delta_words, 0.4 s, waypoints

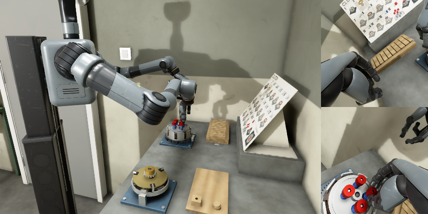R 116 404 1069, 0 100 -1, 5 1 100, 14, tips 15 33 123, 25 65 124, 6 62 124, -13 41 63. L 139 319 1283, 0 100 1, -95 0 30, 13, tips 17 -32 124, 25 -62 124, 6 -61 124, -13 -40 66. Base. Camera 524, 0 30 95, 100 1 0

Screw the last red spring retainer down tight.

R left 2 away 3 cw 53 close 14t504512497i499492498m500495498r500500496 L away 1 open 1t500500500i500500500m500500500r500500500 B500500500
